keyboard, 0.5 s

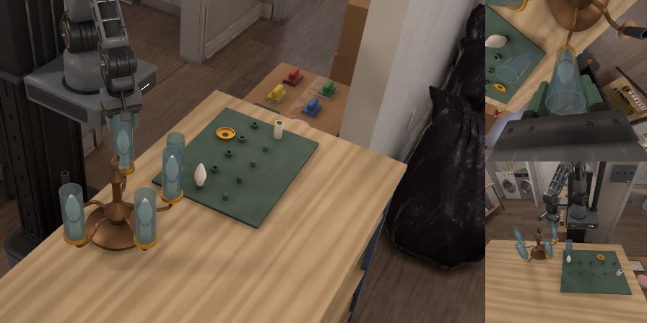R -227 1015 1330, 0 100 0, -90 0 -43, 51. Base. Camera 1259, 6 64 76, 100 -9 0

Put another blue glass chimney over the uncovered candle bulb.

> d1 f4 w1 x4
